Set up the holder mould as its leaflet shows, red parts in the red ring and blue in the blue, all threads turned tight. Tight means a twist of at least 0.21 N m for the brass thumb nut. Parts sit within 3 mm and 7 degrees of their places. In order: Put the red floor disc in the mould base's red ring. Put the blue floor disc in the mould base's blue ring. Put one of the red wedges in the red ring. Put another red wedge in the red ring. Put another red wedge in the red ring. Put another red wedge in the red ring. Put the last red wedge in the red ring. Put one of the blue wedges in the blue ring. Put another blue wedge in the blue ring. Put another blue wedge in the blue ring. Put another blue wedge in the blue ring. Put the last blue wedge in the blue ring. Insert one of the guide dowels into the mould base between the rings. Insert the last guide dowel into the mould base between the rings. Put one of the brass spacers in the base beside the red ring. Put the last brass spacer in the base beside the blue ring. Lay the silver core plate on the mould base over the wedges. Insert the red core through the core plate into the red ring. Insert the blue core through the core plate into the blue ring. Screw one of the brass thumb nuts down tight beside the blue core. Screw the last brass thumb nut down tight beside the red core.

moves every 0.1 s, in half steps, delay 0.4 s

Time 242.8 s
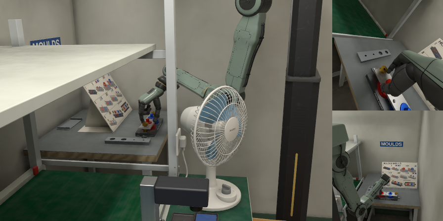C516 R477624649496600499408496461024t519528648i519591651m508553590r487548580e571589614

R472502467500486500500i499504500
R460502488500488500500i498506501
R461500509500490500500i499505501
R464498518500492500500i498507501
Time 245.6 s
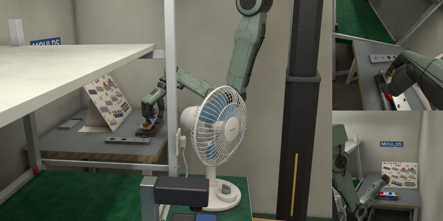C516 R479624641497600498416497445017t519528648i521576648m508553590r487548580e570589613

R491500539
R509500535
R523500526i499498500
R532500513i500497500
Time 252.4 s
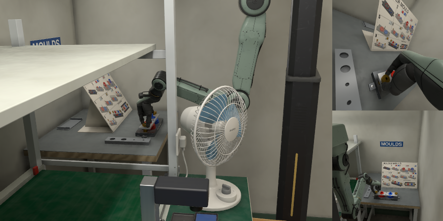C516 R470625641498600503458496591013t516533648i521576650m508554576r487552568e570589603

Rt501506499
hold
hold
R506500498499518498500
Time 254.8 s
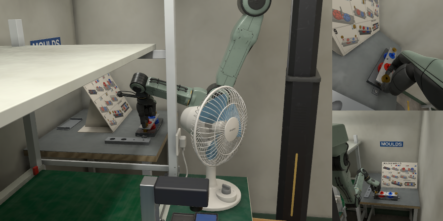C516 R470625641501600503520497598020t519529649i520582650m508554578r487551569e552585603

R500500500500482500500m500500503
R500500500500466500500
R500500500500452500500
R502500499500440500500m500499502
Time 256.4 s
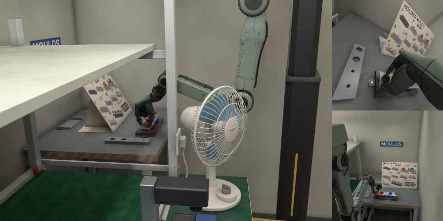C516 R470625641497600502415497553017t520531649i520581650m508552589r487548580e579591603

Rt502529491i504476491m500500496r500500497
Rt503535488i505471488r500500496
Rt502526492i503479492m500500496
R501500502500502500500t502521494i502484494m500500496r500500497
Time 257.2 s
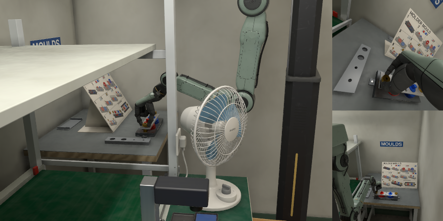C516 R470625641497600502412496547011t520534649i521576650m508552585r487548576e580591603

R501500502500562500500t507527491i503476491m500500496r500501497
R500500500502564499500t508522494i501481494r500501497
R499498498501564497500t510525492i501479492m500501498r500501497
R499498498499564498500t512529490i503475490m500502499
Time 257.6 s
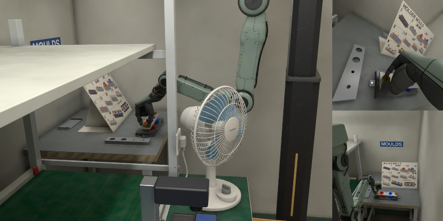C516 R470625641497600502428497569010t517535648i523576650m508553580r487549572e577590603

R499498498499564498500t514532488i503471488r499502499
R499498498499564498500t515536486i503468486
R499498498500558500500t517537485i503466484
R501498497499546498500t519537484
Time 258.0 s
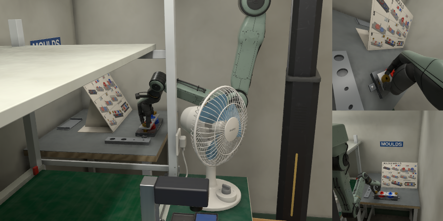C516 R470625641499600503468496595009t513536648i523575650m508553576r487550568e567589603

R501498497499528498500i504467485
Rt517532488i504471488
Rt507514497i501487496
Rt497500500i502499500
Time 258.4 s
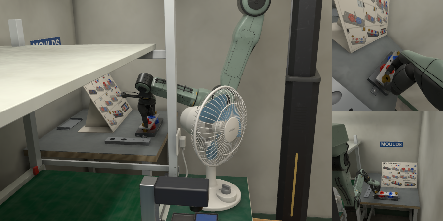C516 R470625641500600504512496599009t511536647i523574649m508554576r486552567e554586603

Rt496500500i502499500
Rt497500499i501500499
R500500500t498500499
Rt499498499i500500499
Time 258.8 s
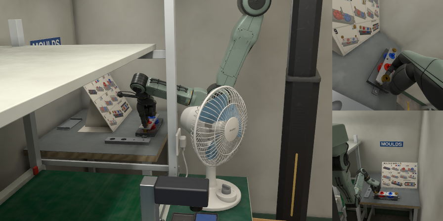C516 R470625641501600504520496598011t515536648i521576650m509554576r486552567e553585603

Rt501493500i499505500m500499503r500499502
Rt505493501i498507501m500498508r501497507
Rt506496501i497507500m500498509r501497508
Rt505499501i498502500m499499509r501498508
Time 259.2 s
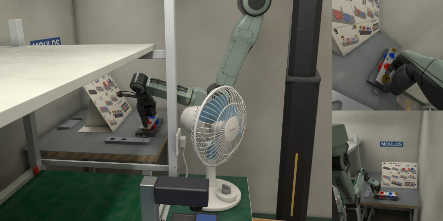C516 R470625641501600504520496598013t512534648i523578650m509554576r486552567e552585603

Rt503501501m499500506r500499505
Rt502501500m500500503r500500504
Rm500501502
Rt501500500
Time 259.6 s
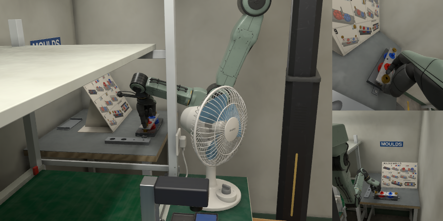C516 R470625641501600504520496598022t516528648i520585650m508552584r487549575e552585603

hold
Rm500500501
hold
R500490500
R500478500t501498500i500501500
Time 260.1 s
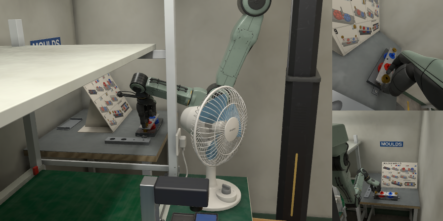C516 R470625641501600504520496598021t519528649i520584650m508553589r487549580e552585603

R502472499500496500500t501495500i500505500
R504470499500490500500t500491500i499508500
R510468497498478501500t500489500i500510500
R515466495498466501500t500489500i500511500
R519464494498454501500t500489500i500511500
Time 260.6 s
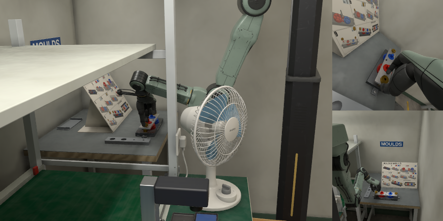C516 R470621641501600504519496598024t520526649i520586650m508552589r487549580e552585603

R521462493498446501500t500489500i500511500
R523460494499444498500t500488500i500511500
R523456494499444498500t500488500i500511500
R521456493498444501500t500488500i500511500
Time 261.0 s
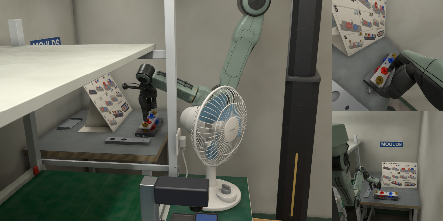C516 R473614640500600502494498600043t520514649i520599650m508552590r487549580e560587603

R521456493497446499500t500489500i500511500
R519462494497452499500t500490499i500510499
R515470495500460500500t500492498i500507498
R511484496500472500500
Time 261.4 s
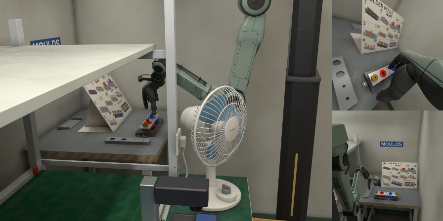C516 R478604638499600501452499588065t519499649i519614650m508552590r487549580e571590603

R508496498497484499500
Rt500499500
R500502500500498500500
hold
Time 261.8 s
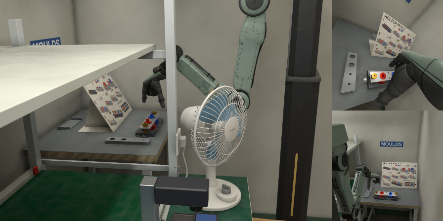C516 R482597637499600501428499569080t519488647i519621650m508552590r487549580e575590603

hold
hold
hold
hold
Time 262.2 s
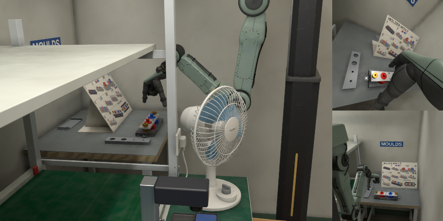C516 R482598637500600500425500566080t519486647i519620650m508552590r487549580e576590604

hold
hold
hold
hold
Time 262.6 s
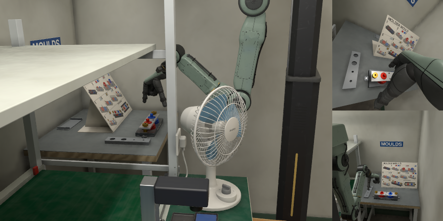C516 R482598637500600500425500567080t519487647i519620650m508552590r487549580e576590603

hold
hold
hold
hold
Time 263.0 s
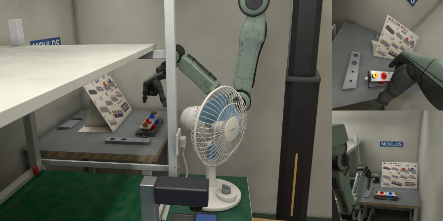C516 R482598637500600500425500567080t519487647i519620650m508552590r487549580e576590603

done
